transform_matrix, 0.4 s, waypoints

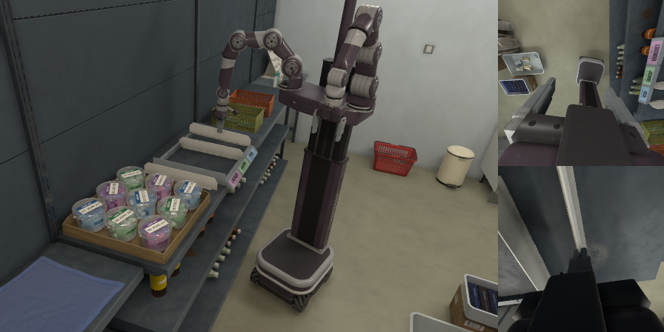R 234 -486 80, 1 -3 -100, -94 -34 0, 2. L 399 198 342, 0 0 -100, 0 -100 0, 94. Base. Camera 1664 713 905, -72 -49 -49, -60 79 9
right matrix: 0.341 -0.940 0.007 0.234 -0.940 -0.342 -0.026 -0.486 0.027 0.002 -1.000 0.080; gripper: 0.002
left matrix: 1.000 0.000 -0.002 0.399 0.000 -1.000 0.001 0.198 -0.002 -0.001 -1.000 0.342; gripper: 0.094
base: 0.000 0.000 0.000

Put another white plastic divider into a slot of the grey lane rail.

right matrix: 0.342 -0.940 0.002 0.233 -0.939 -0.342 -0.012 -0.482 0.012 0.003 -1.000 0.068; gripper: 0.000
left matrix: 1.000 0.000 -0.001 0.399 0.000 -1.000 0.000 0.197 -0.001 0.000 -1.000 0.342
